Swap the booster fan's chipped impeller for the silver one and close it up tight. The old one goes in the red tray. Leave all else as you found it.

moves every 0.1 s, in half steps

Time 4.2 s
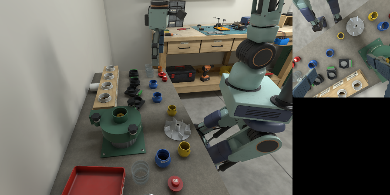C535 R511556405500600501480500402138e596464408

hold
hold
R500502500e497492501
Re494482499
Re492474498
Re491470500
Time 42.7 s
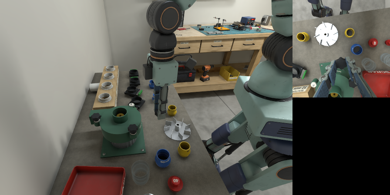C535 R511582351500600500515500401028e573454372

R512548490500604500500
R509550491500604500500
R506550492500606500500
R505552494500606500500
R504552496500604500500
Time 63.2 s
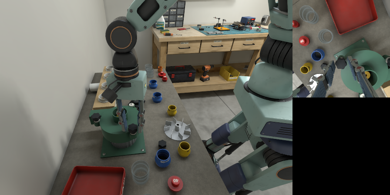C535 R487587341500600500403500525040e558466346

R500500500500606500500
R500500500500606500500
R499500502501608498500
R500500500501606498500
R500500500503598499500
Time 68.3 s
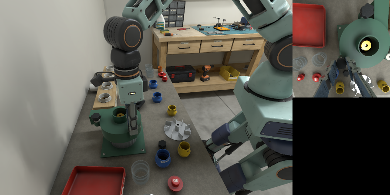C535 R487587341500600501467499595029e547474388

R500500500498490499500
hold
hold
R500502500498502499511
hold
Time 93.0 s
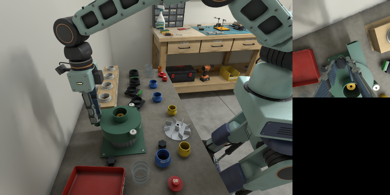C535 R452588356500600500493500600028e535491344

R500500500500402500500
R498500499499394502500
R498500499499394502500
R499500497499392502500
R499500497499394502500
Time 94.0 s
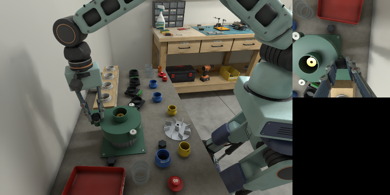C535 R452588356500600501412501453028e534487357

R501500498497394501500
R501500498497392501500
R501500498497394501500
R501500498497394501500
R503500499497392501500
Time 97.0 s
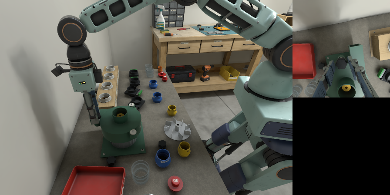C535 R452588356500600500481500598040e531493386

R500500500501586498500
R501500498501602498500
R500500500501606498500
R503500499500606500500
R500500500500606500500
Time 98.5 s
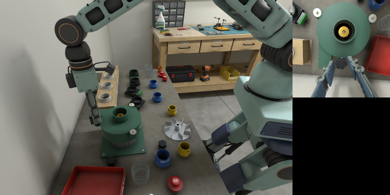C535 R452588356500600500537500407040e534487367

R500500500501606498500
R500500500501606498500
R500500500500608500500
R500500500500606500500
R500500500501606498500
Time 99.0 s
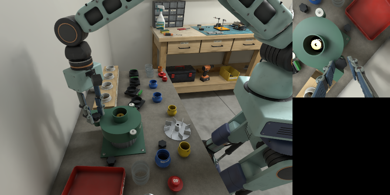C535 R452588356500600500441499419040e534486360

R500500500501606498500
R500500500501606498500
R502500501501608498500
R500502500501608498500
R500502500502606501500
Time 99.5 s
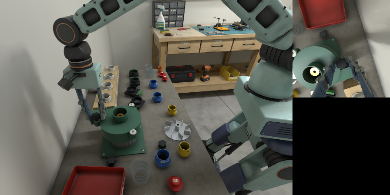C535 R452588356501600500400501508040e534488353

R500500500502606501500
R501498498501606498500
R500500500501608498500
R500502500500606500500
R500500500500606500500
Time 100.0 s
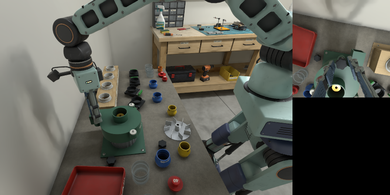C535 R452588356500600500454500589040e535490346

R499498502501598498500
R500500500501560498500
R500502500500522500500
hold
hold
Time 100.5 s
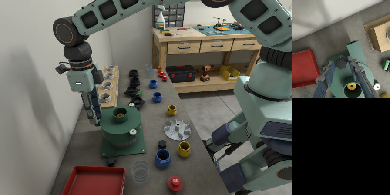C535 R452588356500600500500500600040e535491344

R500500500500500500460
hold
hold
hold
hold
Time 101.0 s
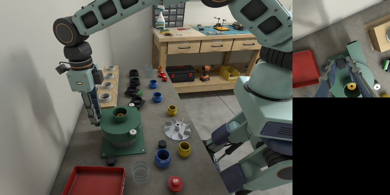C535 R452588356500600500500500600029e535491344

hold
R500500500500492500500
R500500500500454500500
R500500500500414500500
R500500500499398502500
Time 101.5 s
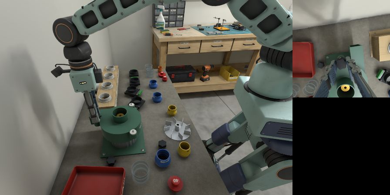C535 R452588356500600500467500594028e535490346

R500500500499394502500
R501500498499392502500
R501500498499392502500
R501500498499392502500
R501500498499392502500
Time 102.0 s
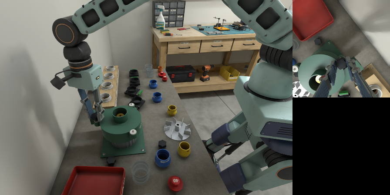C535 R452588356501600501405500531028e534488352

R501500498499394502500
R501500498497394501500
R501500498497394501500
R501500498497392501500
R501500498497392501500
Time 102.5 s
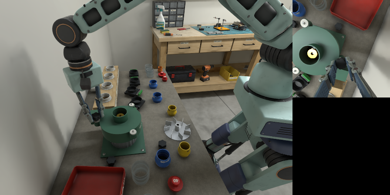C535 R452588356500600501430501429028e534487359

R503500499497392501500
R503500499496394500500
R503500499496394500500
R503500499496392500500
R503500499496392500500
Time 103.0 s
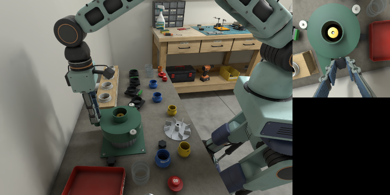C535 R452588356500600502523502403028e534486365

R503500499496394498500
R503500499496394498500
R502500501496392498500
R502500501496394498500
R502500501496394498500
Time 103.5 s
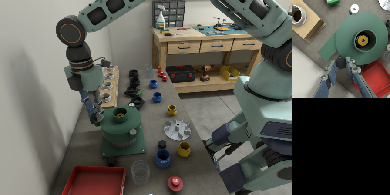C535 R452588356499600501595501469028e533487372

R500500500498394499500
R500500500498394499500
R500500500498394499500
R500500500500392500500
R500500500500392500500
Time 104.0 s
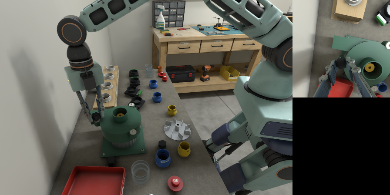C535 R452588356499600500577500564028e532489379

R500500500500392500500
R500500500500394500500
R500500500500394500500
R500500500500402500500
R500500500500438500500
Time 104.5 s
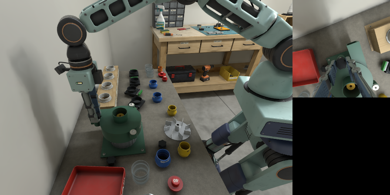C535 R452588356500600500489500599028e531493385

hold
hold
hold
R500500500500500500511
hold
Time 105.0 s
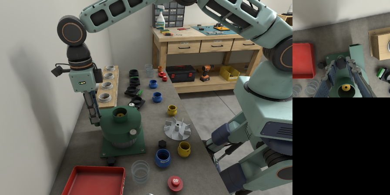C535 R452588356500600500479500598031e531493385

hold
hold
R500500500500524500500
R500500500500568500500
R501500498500596500500
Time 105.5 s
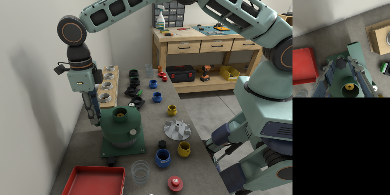C535 R452588356500600500493500600039e531492384

R501500498500606500500
R500500500501606498500
R500500500501606498500
R500500500500606500500
R500498500500608500500
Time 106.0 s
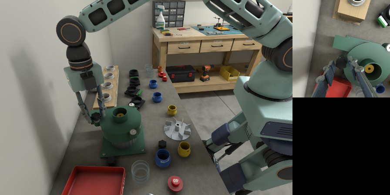C535 R452588356500600500586500552040e532489378

R500498500501608498500
R500500500501606498500
R500500500501606498500
R500500500501606498500
R500500500500606500500
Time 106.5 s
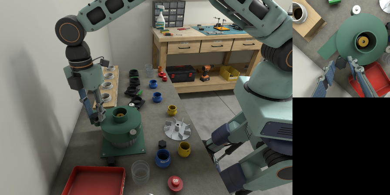C535 R452588356500600500589500454039e533487371

R500500500500608500500
R500500500501606498500
R500500500501606498500
R500500500501606498500
R500500500500606500500
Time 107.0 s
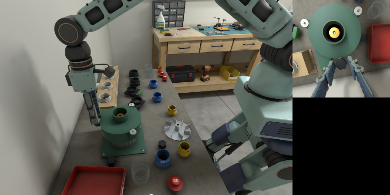C535 R452588356500600500508500400039e534486365

R500500500500606500500
R500500500501606498500
R500500500501608498500
R500500500501606498500
R500500500501606498500
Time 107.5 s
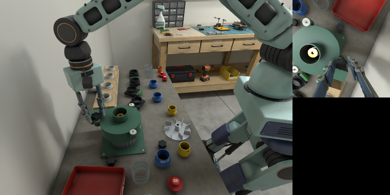C535 R452587356500600500419500441039e534487358

R500500500500606500500
R500502500500608500500
R500500500501606498500
R500500500501606498500
R500500500503606499500
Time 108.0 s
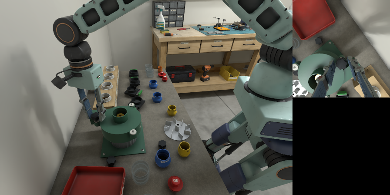C535 R452587356500600500407500537039e535488351

R500500500503606499500
R500500500500606500500
R499500502500606500500
R500500500501606498500
R501500498501582498500
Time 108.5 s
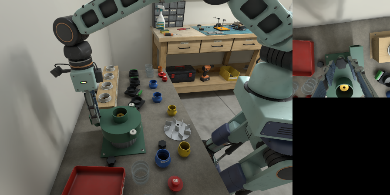C535 R452587356500600500482500598039e535491345

R500500500500540500500
hold
hold
hold
R500500500500500500460
hold
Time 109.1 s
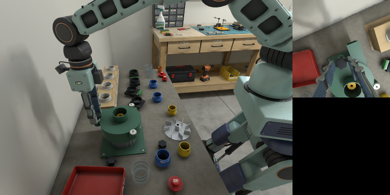C535 R452587356500600500500500600040e535491344

hold
hold
hold
hold
R500500500500476500500
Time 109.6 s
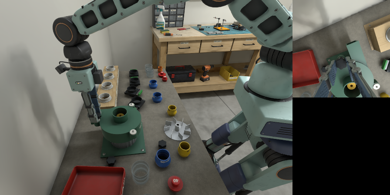C535 R452587356500600500500500600029e535491344

R500500500500432500500
R500500500499402502500
R500500500499396502500
R500500500499394502500
R501500498499392502500
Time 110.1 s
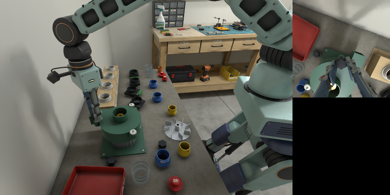C535 R452587356500600500425500567028e535489349

R501500498499394502500
R501500498497394501500
R501500498497392501500
R501500498497394501500
R501500498497394501500
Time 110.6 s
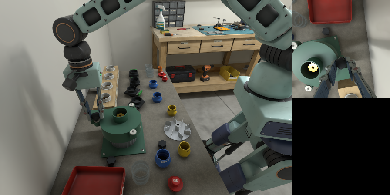C535 R452587356500600501404500472028e534487355

R501500498497394501500
R501500498497392501500
R501500498497392501500
R501500498497394501500
R503500499497394501500
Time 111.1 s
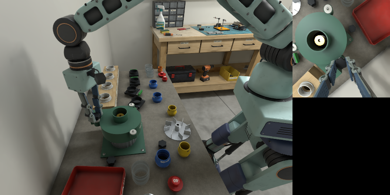C535 R452587356500600501473501404028e534486362

R503500499497392501500
R503500499496394500500
R503500499496392498500
R503500499496394498500
R503500499496394498500
